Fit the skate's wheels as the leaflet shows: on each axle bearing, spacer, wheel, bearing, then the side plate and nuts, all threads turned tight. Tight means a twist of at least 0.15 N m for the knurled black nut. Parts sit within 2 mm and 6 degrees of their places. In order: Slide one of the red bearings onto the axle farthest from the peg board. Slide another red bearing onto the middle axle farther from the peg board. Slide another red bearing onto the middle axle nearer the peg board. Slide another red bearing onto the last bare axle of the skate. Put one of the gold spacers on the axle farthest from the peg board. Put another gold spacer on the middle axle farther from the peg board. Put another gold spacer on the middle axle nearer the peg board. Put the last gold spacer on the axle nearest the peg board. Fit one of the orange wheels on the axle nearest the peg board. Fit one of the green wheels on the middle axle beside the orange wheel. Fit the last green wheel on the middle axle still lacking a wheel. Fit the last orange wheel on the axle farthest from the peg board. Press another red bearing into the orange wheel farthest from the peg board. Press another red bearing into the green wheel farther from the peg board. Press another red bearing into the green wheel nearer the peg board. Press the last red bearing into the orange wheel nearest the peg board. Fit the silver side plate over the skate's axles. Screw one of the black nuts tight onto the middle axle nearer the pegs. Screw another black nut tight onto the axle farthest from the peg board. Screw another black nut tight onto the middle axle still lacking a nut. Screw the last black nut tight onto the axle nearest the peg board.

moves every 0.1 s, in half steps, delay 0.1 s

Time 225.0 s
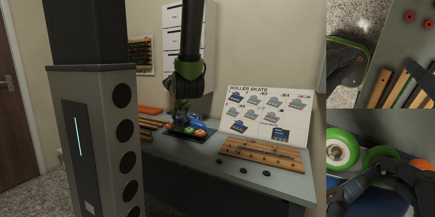C516 R521589487490599502402490515000t500491645i512508647m488508647e520523403 L394568515500600500537500593065t500542646i512460647m488459646e443523434

R500530494
Rt500500501m500501500
R502530494i500501501m500501501
Rt500499502m500502501
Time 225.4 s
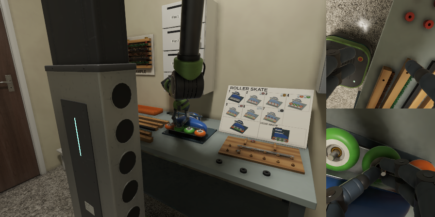C516 R521589487493600502401492515000t500491645i512508646m488508646e519523404 L393568515500600500537500593065t500542646i512460647m488459646e443523434

Rt500499503m500502502
Rt500497504i500501502
R500528494497500500500t500483504i500515501m500516501
R498516496497500497500t500462500i500523484m500523484
R495502496496500492500
